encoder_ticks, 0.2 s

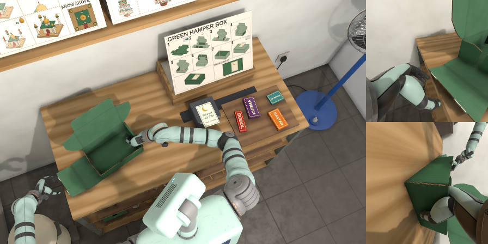R joints 55 35 -55 92 65 -48 -38, 563 -11 25, 62 5 -78, -12 99 -3, 3, tips 9 30 103, 16 45 103, 0 46 104. L joints 26 73 -32 83 125 -48 16, 508 379 24, -13 -61 -78, -99 0 16, 52, tips 12 -7 104, 18 -72 105, 4 -71 105. Torso joints 202. Base. Camera -23 136 1604, 32 -23 -92, -46 -88 6
2675,2442,1426,3093,2786,1507,1620,3,9,30,103,16,45,103,0,46,104,2349,2880,1687,2995,3469,1507,2233,52,12,-7,104,18,-72,105,4,-71,105,202,0,0,2048

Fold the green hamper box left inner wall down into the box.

2669,2441,1427,3094,2775,1518,1614,0,19,66,82,17,28,93,4,34,98,2352,2881,1686,2997,3467,1506,2236,52,12,-7,104,18,-72,105,4,-71,105,202,0,0,2048
